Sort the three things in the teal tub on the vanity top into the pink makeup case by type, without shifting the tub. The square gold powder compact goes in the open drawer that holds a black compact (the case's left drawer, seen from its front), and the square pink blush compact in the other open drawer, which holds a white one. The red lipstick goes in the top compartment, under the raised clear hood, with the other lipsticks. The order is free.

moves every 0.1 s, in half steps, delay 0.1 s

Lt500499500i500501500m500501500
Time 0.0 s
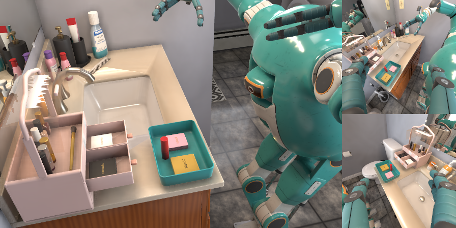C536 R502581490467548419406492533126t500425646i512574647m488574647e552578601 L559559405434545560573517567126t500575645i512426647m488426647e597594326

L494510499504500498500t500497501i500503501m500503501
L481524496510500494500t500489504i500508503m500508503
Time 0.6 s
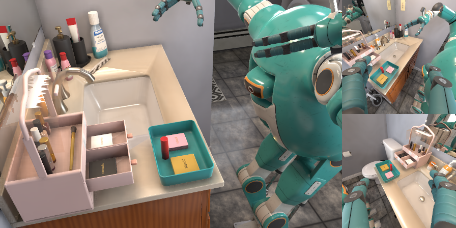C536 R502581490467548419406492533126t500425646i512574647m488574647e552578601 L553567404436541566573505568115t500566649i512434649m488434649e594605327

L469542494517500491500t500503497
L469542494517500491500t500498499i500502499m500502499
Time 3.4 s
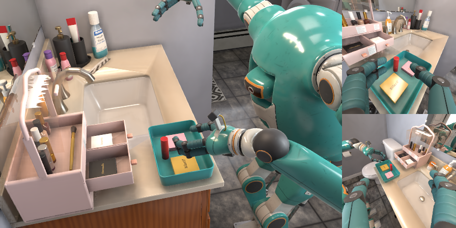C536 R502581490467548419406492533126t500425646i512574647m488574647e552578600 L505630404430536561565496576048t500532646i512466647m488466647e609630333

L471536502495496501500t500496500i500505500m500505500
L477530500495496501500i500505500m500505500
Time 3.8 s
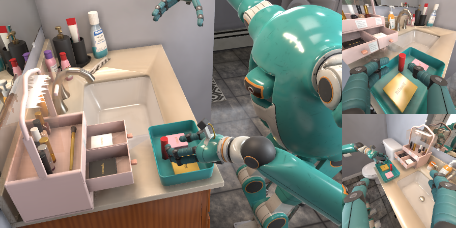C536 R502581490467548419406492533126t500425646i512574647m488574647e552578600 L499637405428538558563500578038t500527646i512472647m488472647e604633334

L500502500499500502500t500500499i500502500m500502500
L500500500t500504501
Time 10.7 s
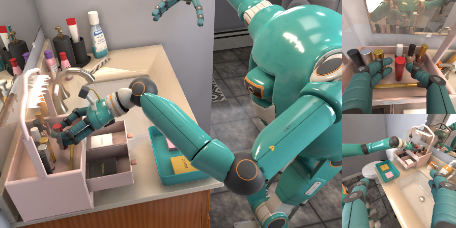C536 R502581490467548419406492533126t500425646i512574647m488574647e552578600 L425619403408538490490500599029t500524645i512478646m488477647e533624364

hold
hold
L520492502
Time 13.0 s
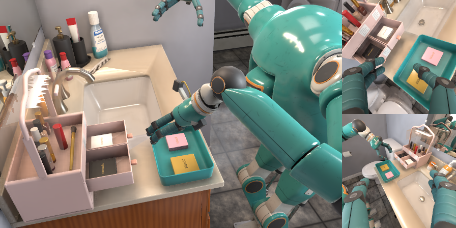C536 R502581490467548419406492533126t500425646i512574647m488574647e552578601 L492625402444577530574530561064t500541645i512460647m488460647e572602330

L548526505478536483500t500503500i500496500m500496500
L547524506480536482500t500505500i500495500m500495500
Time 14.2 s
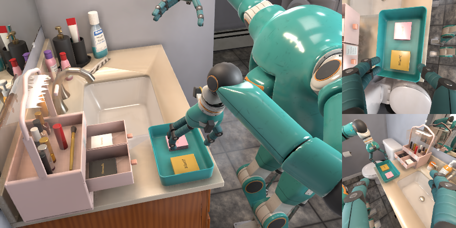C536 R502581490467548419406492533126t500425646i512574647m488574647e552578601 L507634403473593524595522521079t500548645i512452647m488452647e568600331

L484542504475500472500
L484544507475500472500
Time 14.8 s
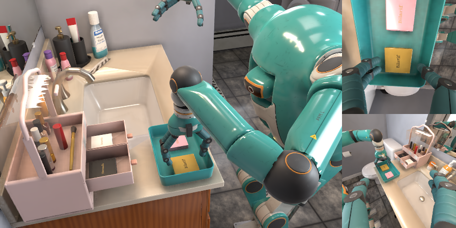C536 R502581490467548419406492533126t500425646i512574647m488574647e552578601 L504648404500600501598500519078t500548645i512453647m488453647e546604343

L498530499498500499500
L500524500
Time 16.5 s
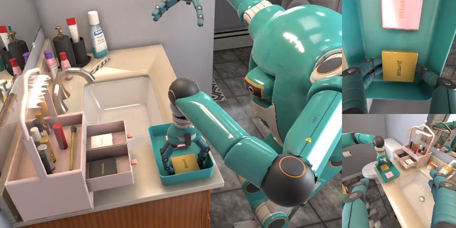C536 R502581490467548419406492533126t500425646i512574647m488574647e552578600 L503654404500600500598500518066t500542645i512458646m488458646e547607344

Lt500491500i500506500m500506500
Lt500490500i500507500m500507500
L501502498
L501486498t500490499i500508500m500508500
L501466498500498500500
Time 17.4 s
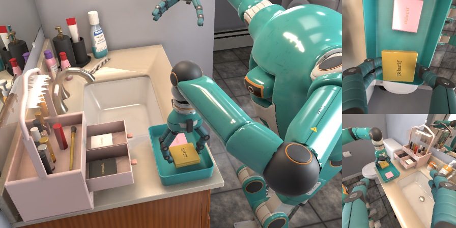C536 R502581490467548419406492533126t500425646i512574647m488574647e552578601 L503642403494600499595506529065t500541646i512459647m488459647e547599343

L485448494498456524500
L485452494498454524500
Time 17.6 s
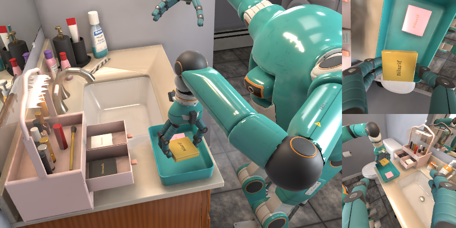C536 R502581490467548419406492533126t500425646i512574647m488574647e552578601 L501636403486599497589514544065t500541646i512459647m488459647e547595342

L481456494497454521500e495468504
L473460494496454519500e490458510
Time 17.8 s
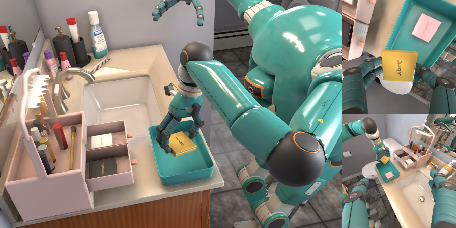C536 R502581490467548419406492533126t500425646i512574647m488574647e552578601 L499631402478597493578522559065t500541646i512459647m488459647e547592342

L464466491498454515500e483462518
L453476489497452512500e479464520
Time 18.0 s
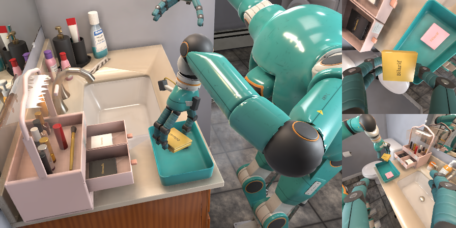C536 R502581490467548419406492533126t500425646i512574647m488574647e552578601 L495627401474596487565527571065t500541646i512459647m488459647e546588344

L440486484498450508500e469470530
L429492483498450503500e466470536
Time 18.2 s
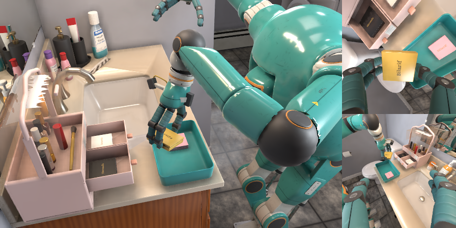C536 R502581490467548419406492533126t500425646i512574647m488574647e552578601 L490625399473594481549530582065t500541646i512459647m488459647e544584346

L425500482500452500500e463476541
L421500480499452502500e462474545
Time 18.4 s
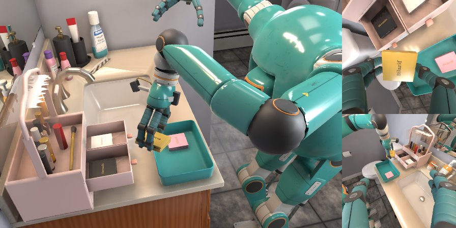C536 R502581490467548419406492533126t500425646i512574647m488574647e552578600 L482624397477594476532531589065t500541646i512459647m488459647e540581350

L421504480499450502500
L421500480499450502500
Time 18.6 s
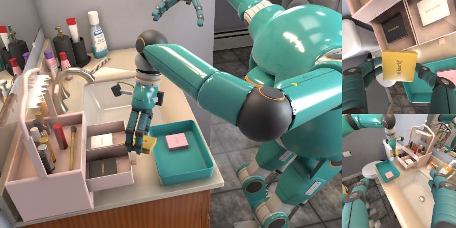C536 R502582490467548419406492533126t500425646i512574647m488574647e552578601 L473624395481594472515531594065t500541646i512459647m488459647e535578355

L428502482497456501500
L439504486498462499500
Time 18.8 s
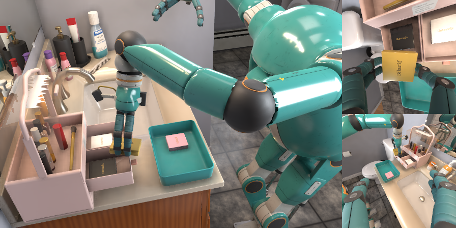C536 R502581490467548419406492533126t500425646i512574647m488574647e552578600 L462624392488594467493532594065t500541646i512459647m488459647e528578365

L455504490500472500500
L470502492499482502500
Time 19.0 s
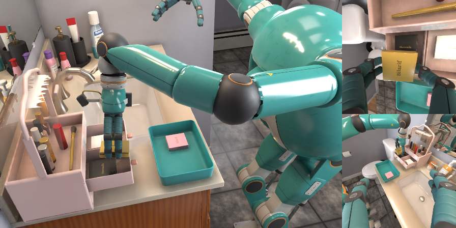C536 R502581490467548419406492533126t500425646i512574647m488574647e552578600 L458625391492594466484532593065t500541646i512459647m488459647e526578368

L484500496499492502500
hold
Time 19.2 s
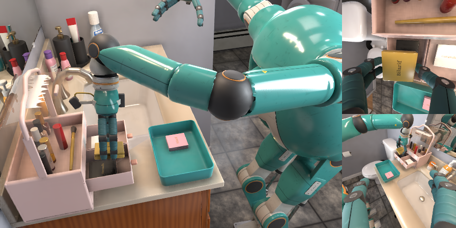C536 R502581490467548419406492533126t500425646i512574647m488574647e552578600 L455625390494594466479532592065t500541646i512459647m488459647e523579373

hold
hold
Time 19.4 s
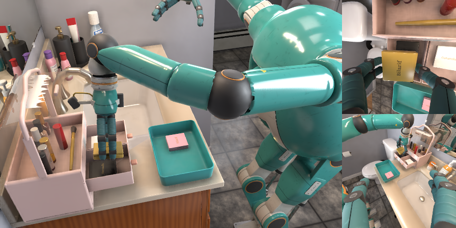C536 R502581490467548419406492533126t500425646i512574647m488574647e552578600 L455624390493594466479532592065t500541646i512459647m488459647e523579373

L490516497501498494500
L481532494503498488500
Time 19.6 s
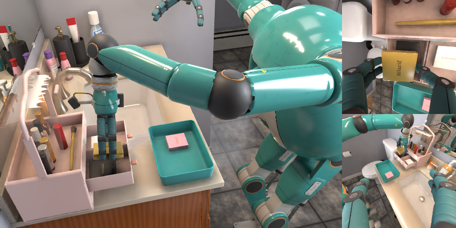C536 R502581490467548419406492533126t500425646i512574647m488574647e552578601 L455625390494594466479532592065t500541646i512459647m488459647e523579373

L482536495503498486500
L488530497503500488500
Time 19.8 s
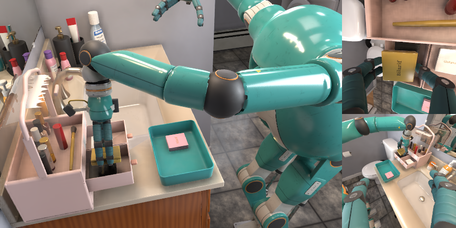C536 R502581490467548419406492533126t500425646i512574647m488574647e552578601 L453629389499594467480532592065t500541646i512459647m488459647e521581376

L492524498502500489500
L496520500502500492500t500493499i500506499m500506499
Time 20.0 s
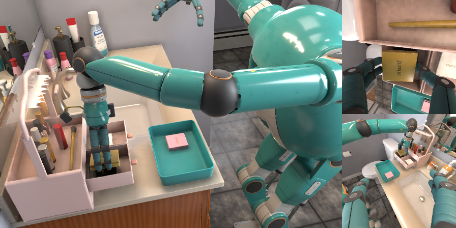C536 R502581490467548419406492533126t500425646i512574647m488574647e552578600 L452632389504595468481533593065t500541646i512459647m488459647e519582380

L498512499t500498500i500502500m500502500
L499508497t500501500i500499500m500499500
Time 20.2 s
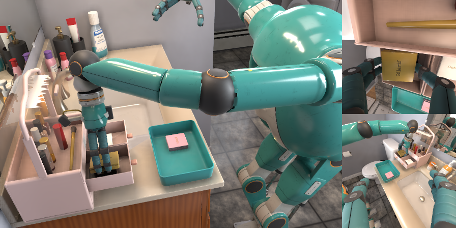C536 R502581490467548419406492533126t500425646i512574647m488574647e552578600 L451633389506595469481532593065t500540645i512458647m488458647e518583383

L499506495t500503500i500499500m500499500
L500506496t500504500i500498500m500498500
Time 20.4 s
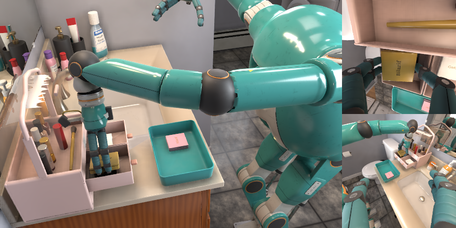C536 R502581490467548419406492533126t500425646i512574647m488574647e552578601 L451633388506595469482531593067t500541645i512457647m488457647e518583383

Lt500505500i500497500m500497500
Lt500506500i500497500m500497500
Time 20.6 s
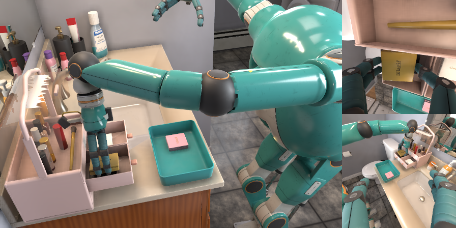C536 R502581490467548419406492533126t500425646i512574647m488574647e552578601 L451633388506595469481531593069t500542645i512456647m488456647e518584382

Li500498500m500498500
Lt500506500
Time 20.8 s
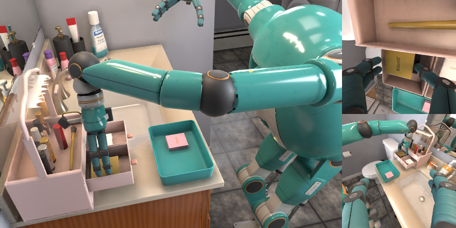C536 R502581490467548419406492533126t500425646i512574647m488574647e552578601 L451633388506595469481532593072t500543645i512454647m488454647e519584382

L501500503t500504500i500502500m500502500
L507486504496500507500t500504500
L518468508495502513500t500504500
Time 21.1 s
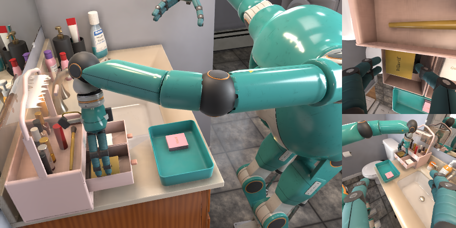C536 R502581490467548419406492533126t500425646i512574647m488574647e552578601 L451633387506595469481532593073t500544645i512454647m488454647e519584382

L533456514496514519500t500502500
L544458523498528520500t500499500
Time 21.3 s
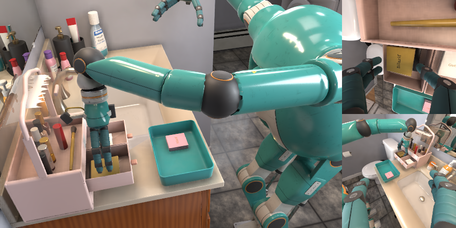C536 R502581490467548419406492533126t500425646i512574647m488574647e552578601 L453630388501594467480532593074t500547645i512455647m488455647e521582377

L551472532500540516500t500498500
L552486539502546513500
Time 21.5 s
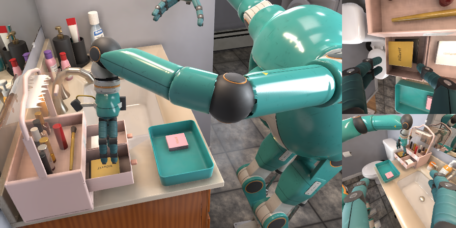C536 R502581490467548419406492533126t500425646i512574647m488574647e552578601 L458625391490594467488532594074t500547645i512455647m488455647e525579369

L553490540501550510500
L552490539502552508500
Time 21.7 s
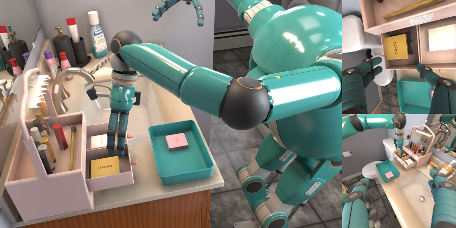C536 R502581490467548419406492533126t500425646i512574647m488574647e552578601 L463624395480593470502532595073t500546645i512455647m488456647e530578362

L552492539502552508500
L552496539503550506500
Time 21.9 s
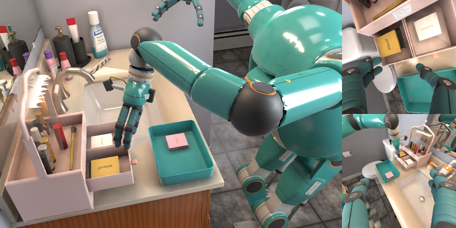C536 R502581490467548419406492533126t500425646i512574647m488574647e552578601 L469623400471592475520532593073t500546645i512455647m488456647e534577357

L552500539501550505500
L553504540502552504500t500499500m500501500
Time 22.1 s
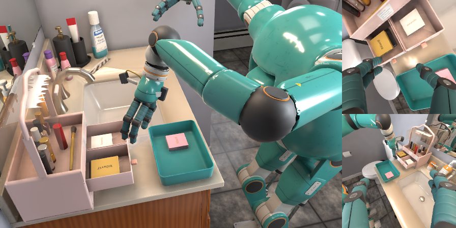C536 R502581490467548419406492533126t500425646i512574647m488574647e552578601 L475622404464592482537532587073t500546645i512456647m488456647e537577353

L555510541503552502500i500501500
L555516541504550500500
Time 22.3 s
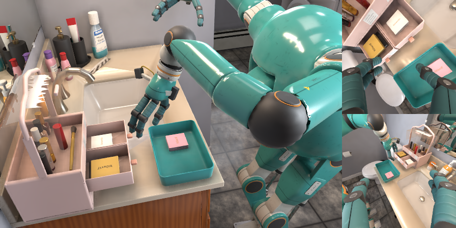C536 R502581490467548419406492533126t500425646i512574647m488574647e552578601 L482623410459591492557532576072t500545645i512456647m488456647e542578348

L555520541503550499500e528502475
L557524542504552498500e525504480
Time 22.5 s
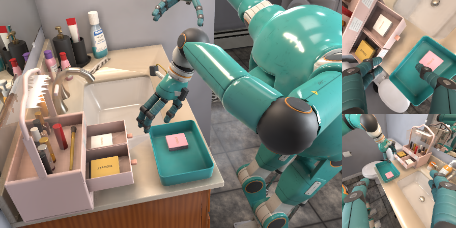C536 R502581490467548419406492533126t500425646i512574647m488574647e552578601 L487624413458591499567531567072t500545645i512456647m488456647e544579347

L557526542504552498500
L556528539504552498500
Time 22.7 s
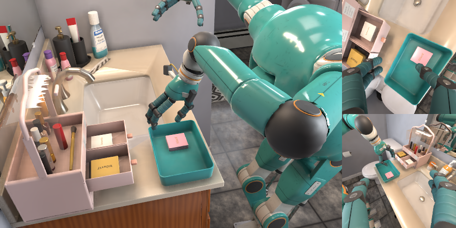C536 R502581490467548419406492533126t500425646i512574647m488574647e552578601 L493627418459591508579530553071t500545645i512456647m488456647e547579345

L551524536502548497500
L546520533502540497500
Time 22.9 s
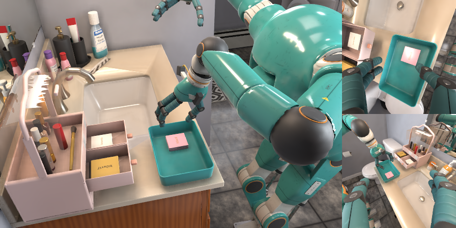C536 R502581490467548419406492533126t500425646i512574647m488574647e552578601 L501630424464591519590529533071t500545645i512456647m488456647e549582342

L533516526502530497500
L521510516503520499500
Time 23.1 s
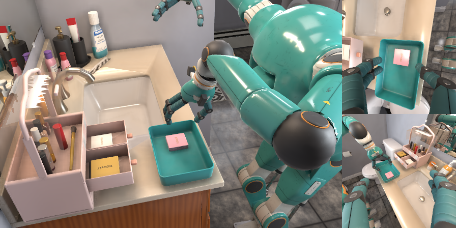C536 R502581490467548419406492533126t500425646i512574647m488574647e552578601 L505632427467591524593528523071t500545645i512456647m488456647e549582342

L512506507501510498500
L503502502
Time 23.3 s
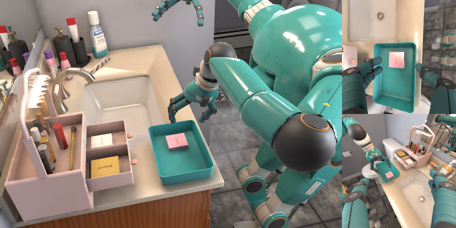C536 R502581490467548419406492533126t500425646i512574647m488574647e552578601 L508633429469591527595528515071t500545645i512456647m488456647e549583342

L499500502500500500500
hold
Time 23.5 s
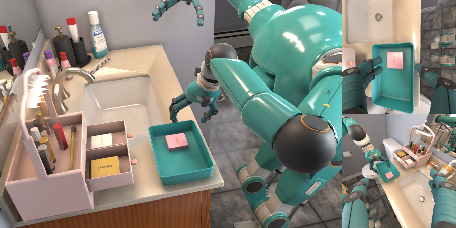C536 R502581490467548419406492533126t500425646i512574647m488574647e552578601 L509633429470591527595527514071t500545645i512456647m488456647e549584342

L498502499
L493510500495498493500
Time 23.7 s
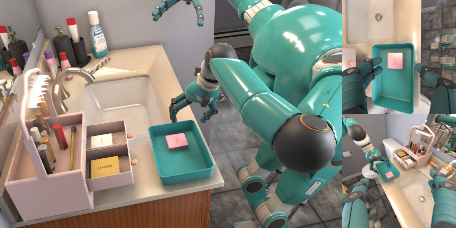C536 R502581490467548419406492533126t500425646i512574647m488574647e552578601 L508633429470591527595527514071t500545645i512456647m488456647e549584342

L486518501488496484500t500499500
L476528502481494477500t500496500i500503500m500503500
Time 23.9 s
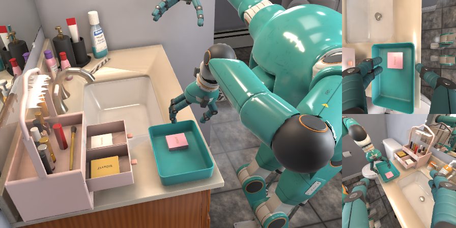C536 R502581490467548419406492533126t500425646i512574647m488574647e552578601 L508634429472592526596525514071t500545645i512456647m488456647e548584343

L468538503476492473500t500499500i500501500m500501500
L466540503476492470500t500496500i500503500m500503500
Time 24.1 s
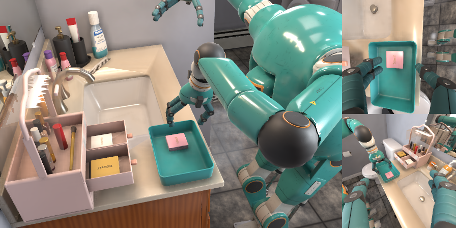C536 R502581490467548419406492533126t500425646i512574647m488574647e552578601 L505637429479596519597518514070t500544645i512457647m488457647e542585347

L470538504477492471500t500501500i500501500m500501500
L478536501483494481500i500500499m500500499
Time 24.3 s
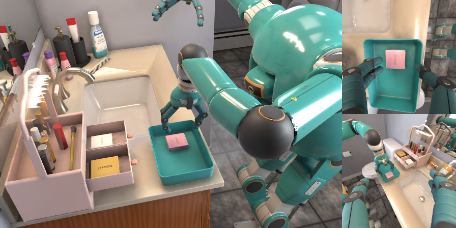C536 R502581490467548419406492533126t500425646i512574647m488574647e552578601 L502642429490599509598508516068t500543645i512458647m488458647e535586354

L488536500490498490500i500499500m500499500
L496534500
